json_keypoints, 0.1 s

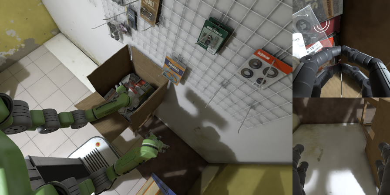R 522 -256 898, 34 4 -94, -10 99 0, 126, tips 18 -74 147, 18 74 147, -18 74 147, -18 -74 147. L 608 241 786, 32 70 -64, -14 70 70, 0, tips 19 4 145, 18 -5 145, -18 -5 146, -18 6 146. Camera 369 -281 1913, 27 26 -93, 75 -66 3
{"right": {"points": [480.7, -260.4, 1010.5, 529.3, -328.9, 897.8, 514.3, -183.6, 897.8], "thumb": [18.4, -73.8, 146.7], "index": [18.4, 73.7, 146.7], "middle": [-18.4, 73.7, 146.7], "ring": [-18.4, -73.7, 146.7]}, "left": {"points": [570.0, 157.1, 862.6, 607.0, 247.9, 792.7, 609.7, 233.9, 778.8], "thumb": [19.0, 4.3, 145.0], "index": [18.4, -4.8, 145.0], "middle": [-18.4, -4.5, 145.9], "ring": [-18.4, 6.2, 145.7]}}

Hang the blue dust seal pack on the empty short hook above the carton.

{"right": {"points": [480.8, -260.5, 1010.4, 529.4, -328.9, 897.8, 514.4, -183.6, 897.7]}, "left": {"points": [569.1, 150.5, 890.8, 606.0, 241.4, 821.1, 608.7, 227.4, 807.1], "thumb": [18.2, -14.4, 134.6], "index": [18.4, 22.4, 127.8], "middle": [-18.4, 25.7, 126.7], "ring": [-18.4, -23.0, 127.4]}}
